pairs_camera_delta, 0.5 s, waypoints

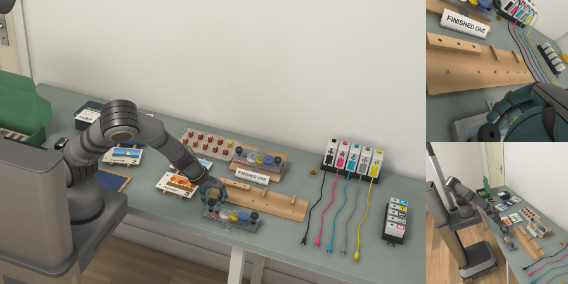R -4 187 1701, -8 83 55, 97 -5 22, 30, tips 12 18 105, 20 60 105, 5 60 106. Base. Camera 1166, 7 -82 -56

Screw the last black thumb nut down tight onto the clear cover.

position x=+3 y=-2 z=+0 rotation rx=+4.0 ry=-38.4 rz=-26.7 grip=+1 thumb thumb_x=+0 thumb_y=-1 thumb_z=+0 index index_x=+0 index_y=+0 index_z=+0 middle middle_x=+0 middle_y=+0 middle_z=+0 | base forward=+0 left=+0 turn_left=+0.0
